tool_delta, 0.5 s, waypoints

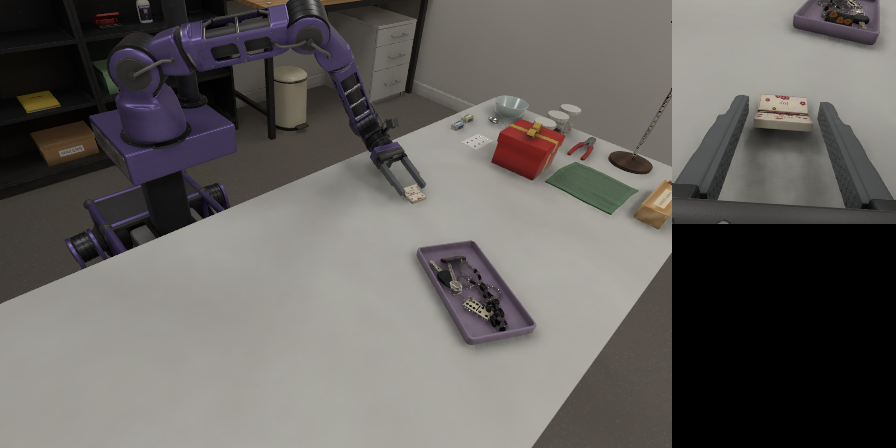R 233 598 885, 51 32 -80, -85 0 -53, 59. Camera 1370, 4 64 77, 100 -6 0

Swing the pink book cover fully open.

R510500497500495500499
